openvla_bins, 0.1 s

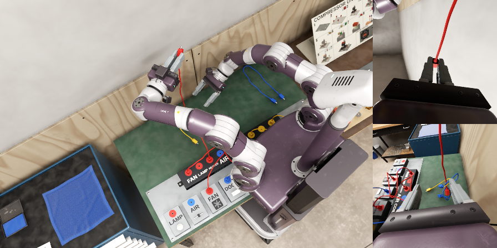R 68 -117 1487, -61 73 31, -63 -68 37, 70. L -28 -235 1119, 50 -82 28, -86 -42 30, 15. Base. Camera 1554, -12 -39 -91

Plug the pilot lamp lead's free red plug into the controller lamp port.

128 128 128 128 128 128 190 128 128 128 128 128 128 0 128 128 128
